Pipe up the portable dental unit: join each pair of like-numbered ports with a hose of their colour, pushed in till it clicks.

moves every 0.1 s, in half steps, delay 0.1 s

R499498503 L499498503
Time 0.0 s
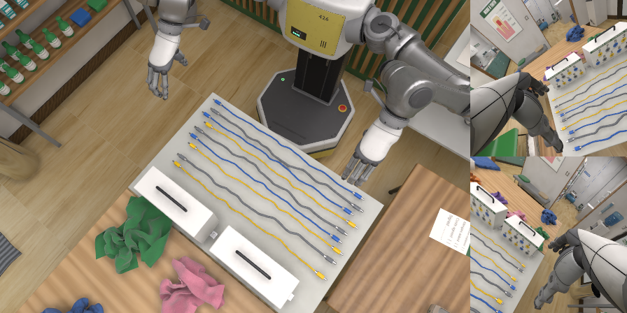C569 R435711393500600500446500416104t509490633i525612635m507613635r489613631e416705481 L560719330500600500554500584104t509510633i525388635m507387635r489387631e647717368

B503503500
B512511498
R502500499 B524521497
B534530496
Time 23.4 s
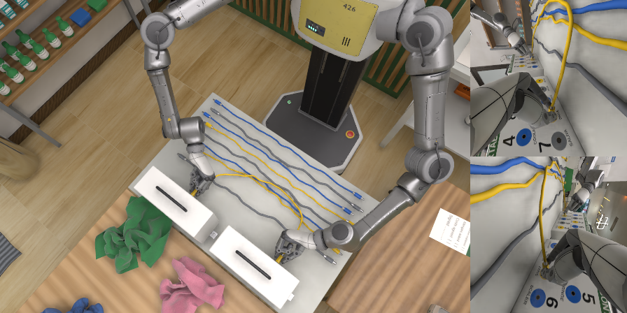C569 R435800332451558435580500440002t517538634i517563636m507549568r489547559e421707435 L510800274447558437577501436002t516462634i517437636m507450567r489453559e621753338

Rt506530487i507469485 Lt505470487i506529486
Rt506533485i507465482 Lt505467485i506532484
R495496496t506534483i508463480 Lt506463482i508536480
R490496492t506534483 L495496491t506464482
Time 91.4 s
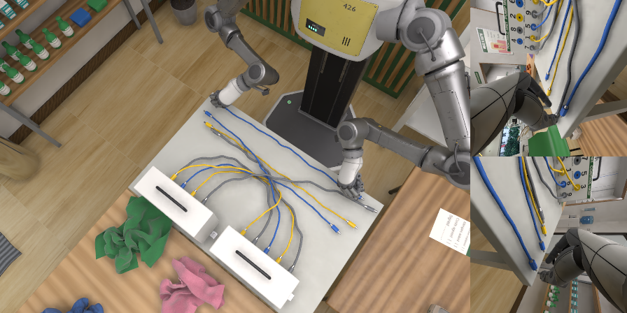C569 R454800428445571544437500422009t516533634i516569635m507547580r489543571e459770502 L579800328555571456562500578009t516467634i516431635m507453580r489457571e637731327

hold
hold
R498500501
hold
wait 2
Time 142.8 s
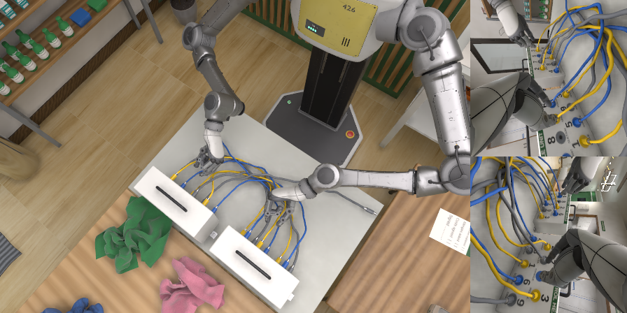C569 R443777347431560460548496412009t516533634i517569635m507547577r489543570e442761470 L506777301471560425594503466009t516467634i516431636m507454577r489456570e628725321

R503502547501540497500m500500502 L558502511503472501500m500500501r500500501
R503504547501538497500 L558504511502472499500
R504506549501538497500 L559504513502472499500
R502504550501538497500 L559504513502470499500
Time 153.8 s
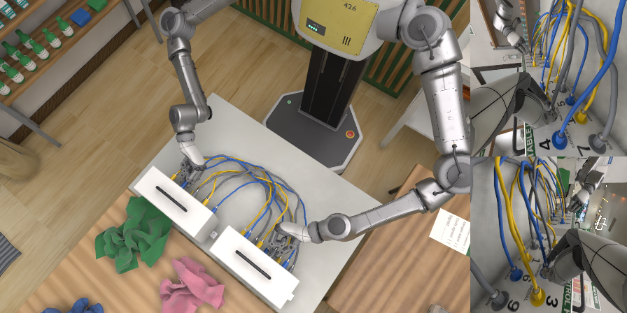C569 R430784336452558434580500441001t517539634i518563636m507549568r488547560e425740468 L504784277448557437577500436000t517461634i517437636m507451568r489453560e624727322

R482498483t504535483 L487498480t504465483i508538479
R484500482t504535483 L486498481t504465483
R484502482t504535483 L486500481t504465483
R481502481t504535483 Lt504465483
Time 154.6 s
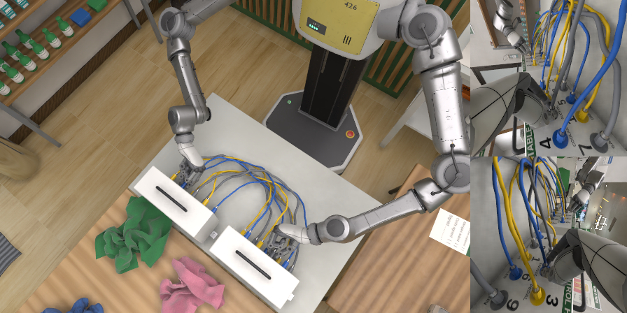C569 R429784335452558434580500441001t517539634i518562636m507549568r488547560e425739466 L503784276448558437577500436001t517461634i517438636m507451568r489453560e622727321

R500498504t504535483 L505498504t504465483
R500498504t504535483 L505498504t504465483
Rt504535483 Lt504464483
Rt504535483 Lt505464483
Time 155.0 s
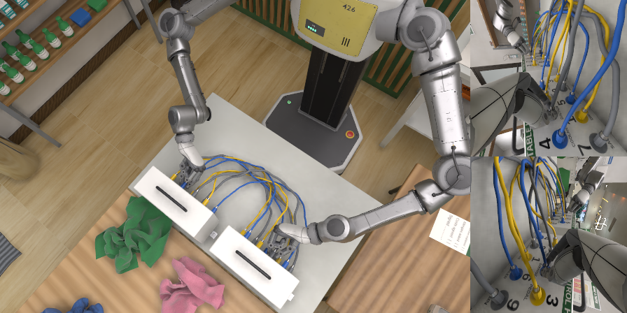C569 R429784335452558434580500441001t517539634i518562636m507549568r488547560e425739468 L504784276448557437577500436001t517461634i517438636m507451568r489453560e624727321

R499498503t504535483 Lt505464483
Rt502524490i504474488 Lt503476490i505526488
Rt501506498i501494498 L504496502t501494498i501506498
R502494508t500499500i500501500 L506494506t500501500i500499500
R508488514 L513488513
R515480524t500499500i500499500 L521478522t500501500
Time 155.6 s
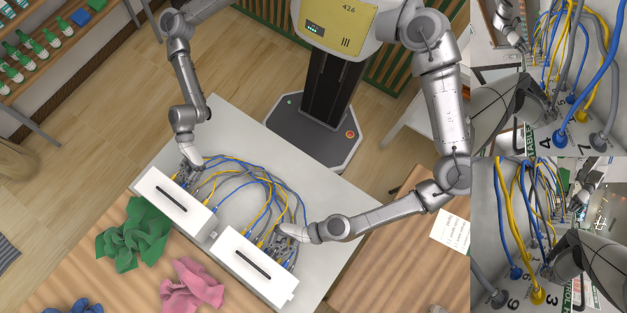C569 R429784336451558434580500440003t516538634i518566637m507549568r488547560e425740468 L504784276448557437577500436004t516463634i517435636m507451568r489453560e625727322

R524468539t500499500i500499499 L533468531t500501500i500500499
R527460552t499496500i499503499m500500501 L543460537t499504500i499496500m500500501r500501501
R528452558t499493500i499507499m500501504r500498505 L550454540t499507500i499493500m500502504r500502505
R524452563t499491500i499509500m500499507r500499505 L554450539t498509500i499491500m500503506r500501505
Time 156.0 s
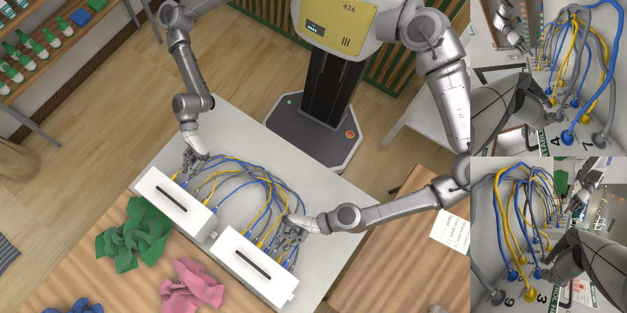C569 R433778343451557434580500440004t516536634i518565636m507549568r488547560e424738475 L510778282448557436577500437005t516464634i517435636m507451568r489453560e633721322

R523448568i499507500m500496506r500499506 L559448539m499500506r500501506
R522450566m499498506r501499506 L560450536m499500504r500501506
R519460554m499500505 L548460529
R511474538r501498504 L533474520m500500502r500502504
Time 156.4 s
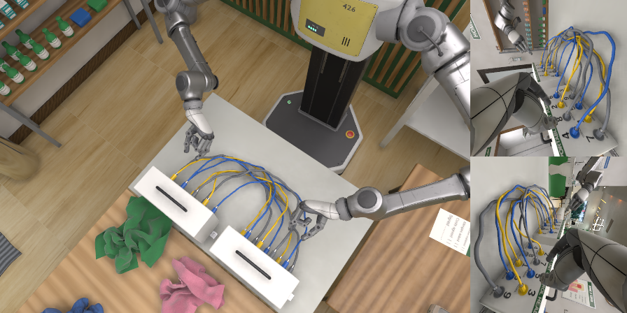C569 R439766358451557434580500440016t515528634i516574635m507546576r489545568e422733488 L524766291448557436577500437017t515472634i516426636m507453575r489455568e647710324

R503486517t500500501m500500502r500499502 L515488509m500500502r500501502
Rm500500502 Lm500500502
Lm500500502
Lm500500502
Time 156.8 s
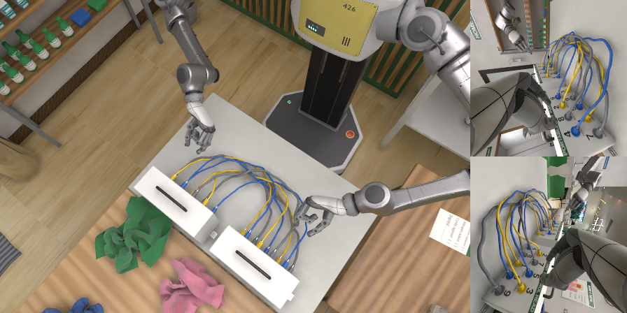C569 R440764361451557434580500440017t515528634i516575635m507547579r489543571e421730492 L527764293448557436577500437017t515473634i516425636m507453577r489457571e651706325

Lm500500502
Lm500500503
hold
hold
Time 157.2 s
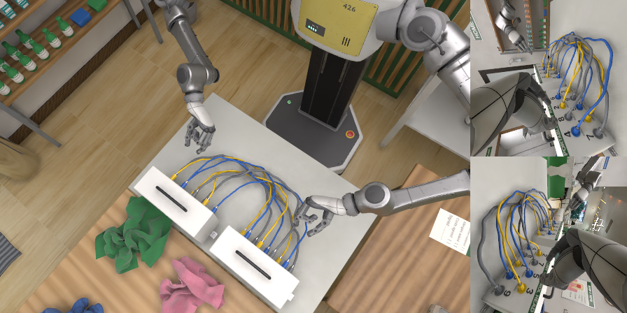C569 R440764361451557434580500440017t515528635i516575635m507547580r489543571e421730492 L527764293448557436577500437017t515473634i516425636m507454579r489456571e651706325

hold
Lm500499500
hold
hold
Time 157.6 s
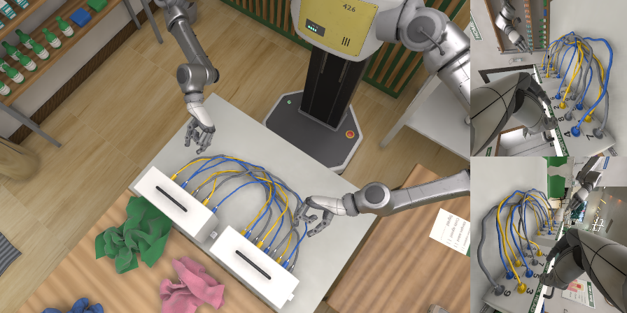C569 R440764361451557434580500440017t515528635i516575635m507547580r489543571e421730492 L527764293448557437577500437017t515473634i516426636m507453580r489456571e651706325

hold
hold
hold
hold
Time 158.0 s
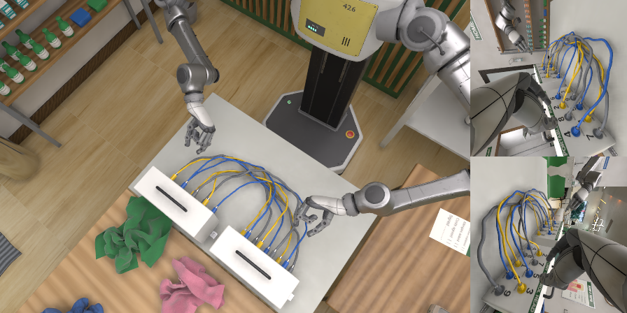C569 R440764361451557434580500440017t515528635i516575635m507547580r489543571e421730492 L527764293448557437577500437018t515473634i516426636m507453580r489456571e651706325

done
